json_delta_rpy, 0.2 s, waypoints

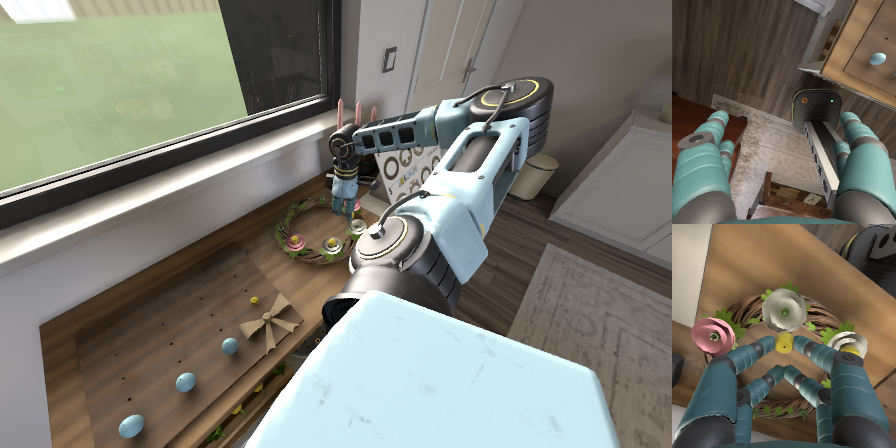R 260 -558 113, 0 0 -100, -16 99 0, 15, tips 19 -15 130, 19 16 131, -19 6 130, -19 -6 130. L 345 306 282, 0 0 -100, 0 -100 0, 112, tips 19 66 131, 19 -66 131, -19 -66 131, -19 66 131. Base. Head -67 45. Camera 83 -75 582, 27 -65 -71, -92 -39 0

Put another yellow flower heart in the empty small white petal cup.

{"right": {"position": {"x": 0.2, "y": 0.4, "z": 0.0}, "rotation": {"roll": -0.1, "pitch": 0.0, "yaw": 0.0}, "grip": 0.00, "thumb": {"thumb_x": 0.0, "thumb_y": 7.9, "thumb_z": -3.1}, "index": {"index_x": 0.0, "index_y": -13.6, "index_z": -5.2}, "middle": {"middle_x": 0.0, "middle_y": -10.6, "middle_z": -5.4}, "ring": {"ring_x": 0.0, "ring_y": 10.6, "ring_z": -5.4}}, "left": {"position": {"x": -0.1, "y": 0.0, "z": 0.2}, "rotation": {"roll": 0.0, "pitch": -0.1, "yaw": 0.0}}}
